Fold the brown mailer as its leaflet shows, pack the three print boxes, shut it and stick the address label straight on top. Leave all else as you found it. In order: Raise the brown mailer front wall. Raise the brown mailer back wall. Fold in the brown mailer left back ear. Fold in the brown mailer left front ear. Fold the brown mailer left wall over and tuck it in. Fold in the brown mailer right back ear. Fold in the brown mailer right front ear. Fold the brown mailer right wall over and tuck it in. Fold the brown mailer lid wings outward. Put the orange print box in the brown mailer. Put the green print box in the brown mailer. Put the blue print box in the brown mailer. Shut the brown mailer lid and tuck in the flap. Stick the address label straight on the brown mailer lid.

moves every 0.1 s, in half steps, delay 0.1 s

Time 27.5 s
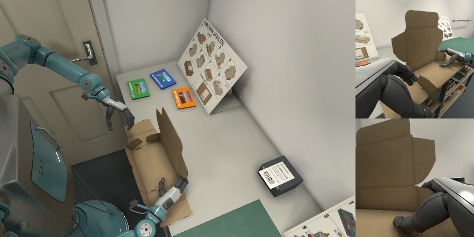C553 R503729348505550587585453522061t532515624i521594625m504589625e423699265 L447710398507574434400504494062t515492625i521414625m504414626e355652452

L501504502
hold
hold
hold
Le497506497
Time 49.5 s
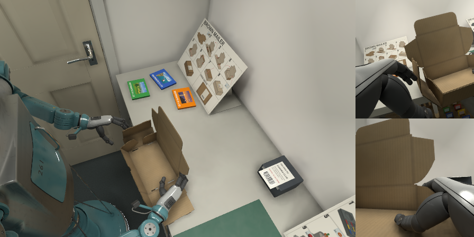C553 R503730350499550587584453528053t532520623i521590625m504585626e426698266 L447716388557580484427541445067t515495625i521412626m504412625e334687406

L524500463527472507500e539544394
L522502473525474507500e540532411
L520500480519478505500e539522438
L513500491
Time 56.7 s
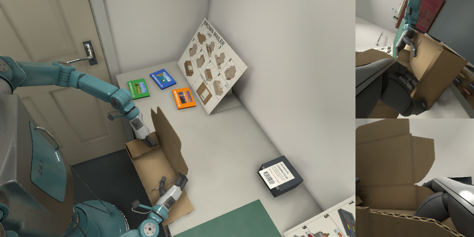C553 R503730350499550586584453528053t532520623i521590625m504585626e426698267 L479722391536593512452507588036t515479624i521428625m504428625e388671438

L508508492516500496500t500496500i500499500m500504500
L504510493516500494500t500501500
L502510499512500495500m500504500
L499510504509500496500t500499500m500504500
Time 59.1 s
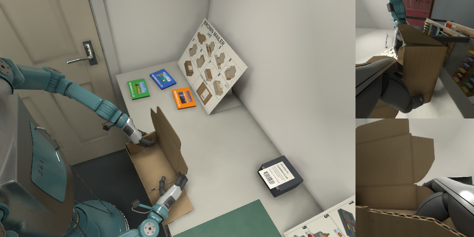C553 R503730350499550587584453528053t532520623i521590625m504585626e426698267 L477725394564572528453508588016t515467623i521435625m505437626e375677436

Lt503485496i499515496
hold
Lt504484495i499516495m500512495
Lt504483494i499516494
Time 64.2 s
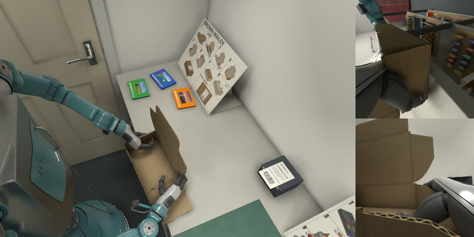C553 R502730351500550587584453528051t534521623i520588625m504585626e426698268 L477727394567558546452487587008t515467624i521442624m504444624e374683429

Lt501495499i501500500
R498522499 L498526506504500493500
L498526506506500491500
L497528505507502488500
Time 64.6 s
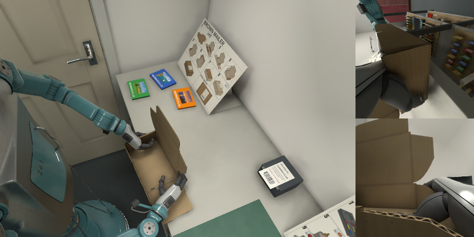C553 R502731351500550587584453528051t534521623i520588625m504585626e426698268 L477727394567559546452486587009t514467624i521442624m504444625e374683430

L497528505508502486500i499500500
L497530505508502486500
L498530506
hold
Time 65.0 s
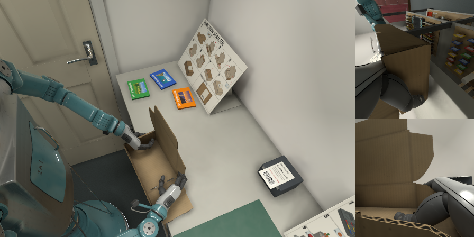C553 R502730351500550587584453527050t534521623i521588625m504585626e426698268 L477727394569556546453486587009t514467624i521441624m504444625e373683429

hold
Lt502492497i500502499m500501499
Lt503482494i500508497m501504498
Lt505472488i500515494m501507496
L500528506503502488500t505471487i500515494m500507496
L500516506493502488500t505470486i499516493m500509496
L501504504480500489500
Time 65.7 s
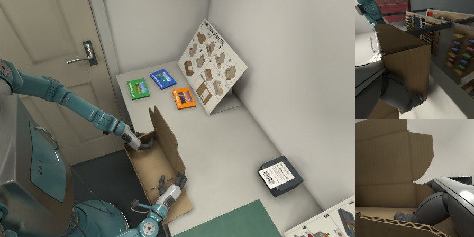C553 R502730351500550587584453527050t534521623i521588625m504585626e426698268 L477727394568557546452487587006t515466623i522444623m504445623e373683429

L503492505470502488500
L501482502468504487500i499513494
L502482501480504489500
L502488499
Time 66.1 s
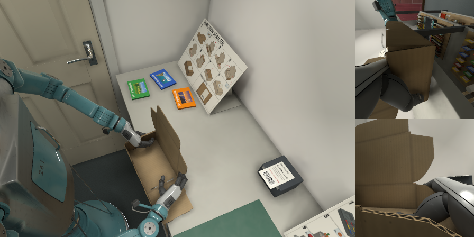C553 R503731351499550587584454528051t535521623i520588625m504585626e426698267 L477726395568563537450503587004t515465623i521446623m504445624e371682431

hold
hold
L500500500516504509500t504474489i499509496m500508496
L499504502534504521500t503480492i499505498m500506497
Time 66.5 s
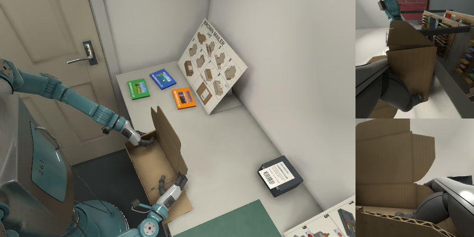C553 R503731351499550587584453527051t535521623i520588625m504585626e426698267 L477726395569563536450504587004t515465623i522446623m504445624e372681432

L501510502530504512500t502485495i499503499m500505498
L501520502516504496500t501489497i499503499m501504498
L499524502507504489500t500491497i499503499
L498526501505502489500t500492498i500502500m500503499
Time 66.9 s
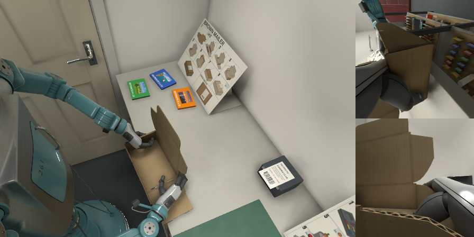C553 R503731351499550586584453528051t535521623i520588625m504585626e426698268 L477727395566560546452486587005t515465624i521444624m504445624e375682431

L498526501504502493500t500493498i500501500m500502499
L497526503503502495500t501493498m500501500
L499526504
Lt501493498i500499500
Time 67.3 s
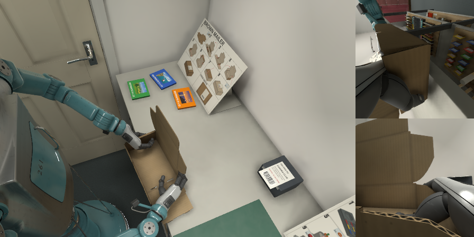C553 R502730351500550587584453527051t534521623i521588625m504585626e426698268 L477727395567558546452487587006t514466624i521444624m504446624e375682430

Lt501494498m500500499
hold
hold
Lm500500501
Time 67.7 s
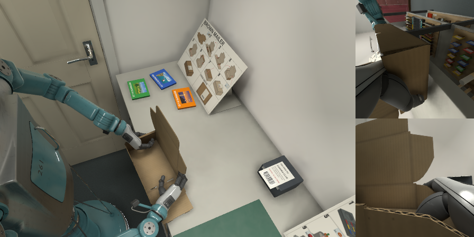C553 R502731351500550587584453527051t534521623i521588625m504585626e426698268 L477728395567559546452486587007t514466624i521443624m504445624e375682430

hold
Lm500501500
hold
L498514508501502496500t502488496i500504498m500503498
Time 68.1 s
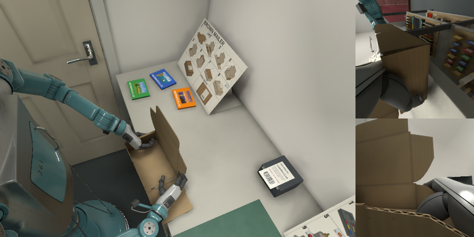C553 R502731351500550587584453527051t534521623i521588625m504585626e426698268 L477728395567559546452486587007t514466623i521443624m504445625e375682430

L497502512499502504500t503482494i499508497m500505498
R497520497495502495500 L502498515499504504500
R495520497495504495500 L510498515499510498500i499509497m500506498
R495520495495506495500 L517500515499512496500i500511496m501508497
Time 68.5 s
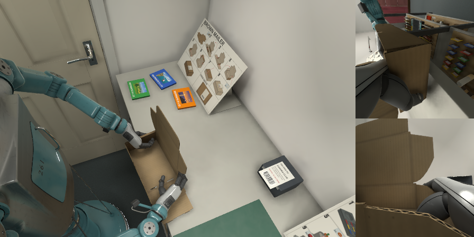C553 R503731351500550587584453527051t535521623i521588625m504585626e426698267 L477727396564562545454485587004t515463623i521442624m504444625e377680433

R495520495495506495500 L521500514501512498500m501508496
R494520492495506495500 L521500514501512498500
R494520492495506495500 L520500511501512498500
L514500510501510498500
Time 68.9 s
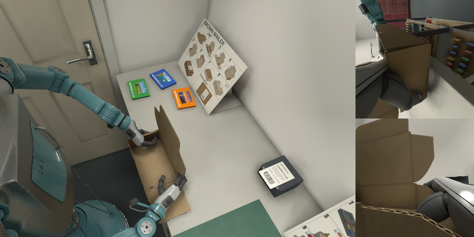C553 R502731351504550587585453523050t534521623i520588625m504585626e423698268 L481727397569562539461486591004t515463623i521443624m505444625e380676436

hold
hold
hold
R495518495495500497500t487485502 L502498507497498503500t500490497i499507498m500505498
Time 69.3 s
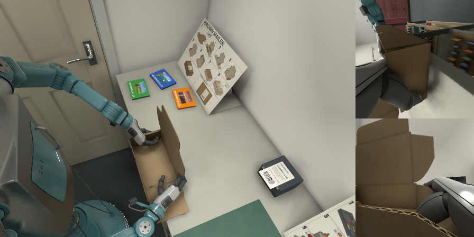C553 R502731350506550587586453522050t534521623i520588625m504585626e422698268 L482727398570561536465486593004t515463623i522443624m505444625e382674438

R495516497t487484502i501500500m500502500 L500496508497496505500t500498499i500502499m500501499
R495518497t487481502i501502500m500505500 L500492508497496503500t500501500i500499500m500499500
R495520497t487480502i501503500m500506500 L498482506497496505500t500502500
Rt485478501i501503500 L492448500490492520500t500503500i500499499m500500499
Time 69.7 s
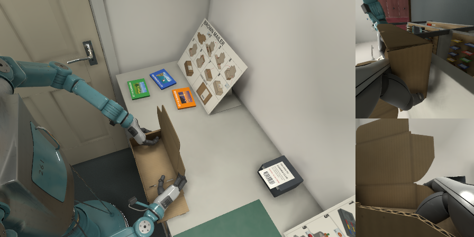C553 R502731350506550586586453521052t535521623i521589625m504587626e422699268 L482727398568564536464486592007t515463623i522440625m505442625e383673438

Rt481474501 L483418485483484539500t500503500i500499499m500499499
Rt478471500i500502501 L488422461477474541500t500508501i500494500m500492499
Rt475468498i500501500 L500450438474466535500t500513501i500487501m500485500
Rt473466496 L516496424473466524500t500518501i500483501m500484500
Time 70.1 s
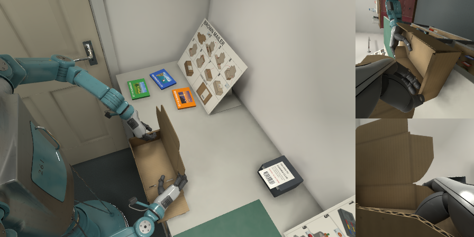C553 R503730351506550587586453521058t535519624i521592625m504591625e422698269 L479714395549580535456487589014t515467623i522437624m505439625e389667441

Rt470464495 L526538426474470512500t500518500i499483500m500484500
Rt468463493i500499500 L524574448477478500500t500512500i499490500
R489528493t465463491 L517590474483484495500
R489518493t463461489 L502582494488492497500m499498500
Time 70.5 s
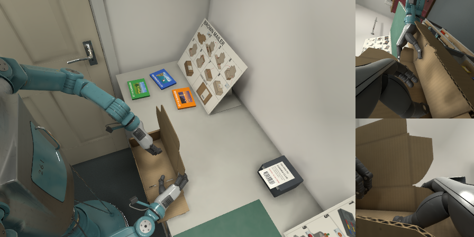C553 R503729351506549587586453521062t532515625i521592625m504592625e422698268 L483720381533590528439498579054t515487624i521418625m505419625e396676430

R489508493492496498500t468471494i500499500 L490562506t500501500
R496508484489480510500t482488499i500496501m500498500 L490534508
R509514475487462526500t490499499i500492500m500496499 L492532508
R524512465480456528500t493508499i500488500m500494499 Lt504503501
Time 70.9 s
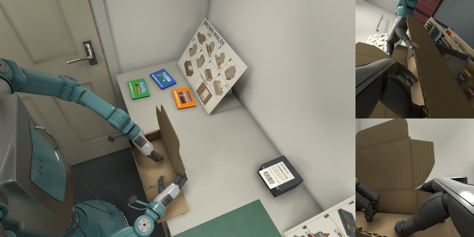C553 R502727350500550586586456525066t523510626i521592625m504591625e426698263 L483729379535590525436504577056t512488624i519416625m504417625e393680427

R533502455473460522500
R536490443465466507500t494505499i499491500m500495500 Lt505503502
R539482438456470493500i499492500m500493501 Lt506503501i503499501
R531480454455474484500t498492500i500503500m500499501e568442456 Lt507503501
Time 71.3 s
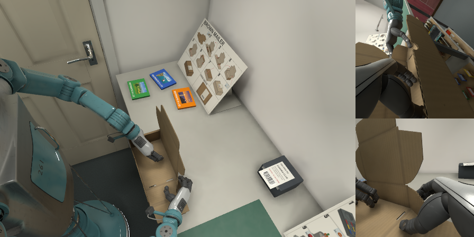C553 R506727341469562572580477555050t517518625i521580625m504585625e447688252 L483729379535590525436504577056t512488624i519417625m504417625e393680427

R515482473460480479500t499486500i500511500m500507501 Li504499501
R485488477472482482500t499486500i500513500m500510500 Lt508503501
R461494475481484485500 Li504499501
R448498484482484481500 Lt508504500i504499500
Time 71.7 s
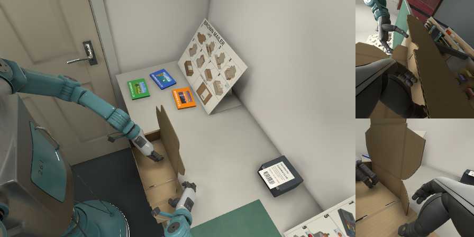C553 R508724332469583546567485572067t515506625i521588626m504588626e457679244 L483729379535590525436504577056t513489624i520417625m504417625e393680427

R449498499482484474500 Li504498500
R456498511481484470500 Lt508504500i504498500
R463500521482486468500i501499500 Li504498500
R469500529482490468500
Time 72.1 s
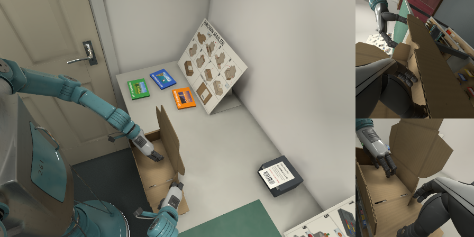C553 R498724330481593531556484581074t515503625i520592625m504591625e454677237 L483729379535590525436504577057t514489624i521417625m504417625e393680427

R474498535482490466500 Lt508505501
R481500539485492465500 Li504498501
R487502542487496463500
R491504547488498461500
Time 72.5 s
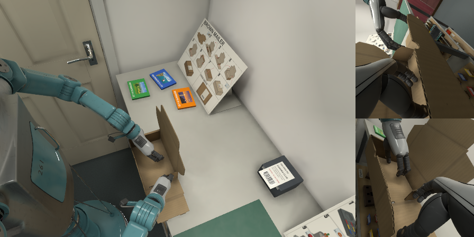C553 R493724336503598519546482587074t515502625i521591625m504591625e452681240 L483729379535590525436504577057t514489624i522417625m504417625e393680427

R499504549489498462500 Lt508505500
R509504550491502463500 Li503497500
R510500546491504464500 Lt508506500
R496466522494502478500
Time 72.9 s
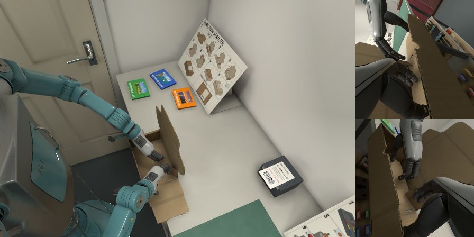C553 R493724346530595512540477589073t515502625i521591625m504590625e446688251 L483729379536590525436504577057t515489624i522417626m504417625e393680427

R476434489496500493500m500502500 Lt509506500
R454442457495500505500
R437470435491500510500m500501500
R430488428491498512500 Lt509506500i502496500
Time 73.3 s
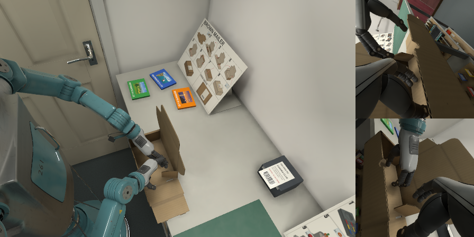C553 R488714344538592508539477589074t515502625i521591625m504592625e444689250 L483729379535590525436504577057t515489624i522417625m504417625e393680427

R426496427493498512500
R423512430505500505500t501499500m500499500 Li502496501
R424528436520500495500 Lt509507501
R431544447528500489500
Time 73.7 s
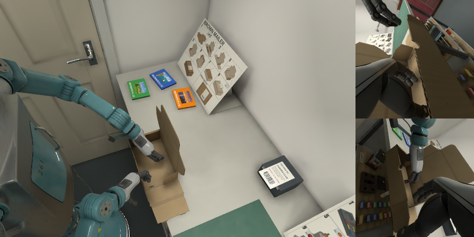C553 R473713329532595506539481590074t515503625i521591625m504592625e436686234 L483729379535590525436504577057t515489624i521417625m504417625e393680427

R447554459526498488500
R482556473516498494500 L490534508501500504500
R519548484506498502500 Li502495500
R549530488502496507500 Lt510508500
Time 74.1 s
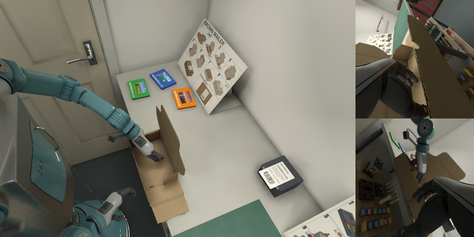C553 R462723320538590522537463585074t515502625i521591625m504591625e416679219 L483729379536590525436504577056t514489625i521417626m504417625e393680427

R562510492505494512500
R567502503506494518500
R563500519506494522500 L492534508t510509500
R554500529507496529500 Li502495500
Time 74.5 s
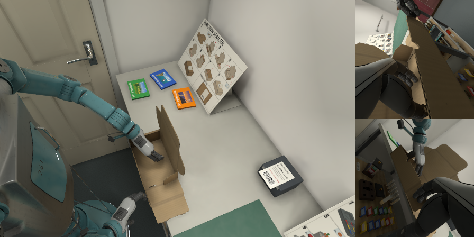C553 R473727319530592527537463585074t515502625i521591625m504591625e430675218 L483729379536590525436504577057t514489625i521417626m504417625e393680427

R543500534503498534500m500501500 Lt511509499
R529500537500498537500
R519496538496500538500m499502500 Lt511509499
R510492540494502538500 Lt511509500
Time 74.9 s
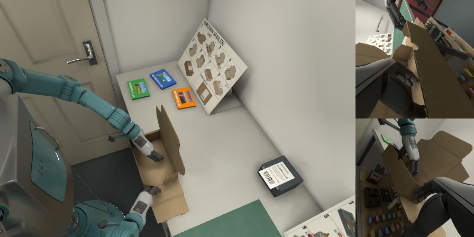C553 R481727326508595530542470585073t515502625i521591625m504590625e448671224 L483729379536590525437504577057t515489624i521417625m504417625e393680427

R501488544493504535500i500502500 Li502494500
R487484548489506532500i500503500e539504548
R472482550488506530500m501500500
R457484544488508522500i500503500
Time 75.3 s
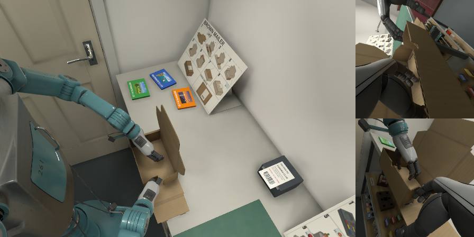C553 R480724334484596524551487585074t515502625i521590626m504592625e459670233 L483729379536590525437504577057t515490624i521417625m504417625e393680427

R451480535490508516500
R474452520
R506428500500504506500 Lt512510500i502494500
R524446457514514516500i500500499
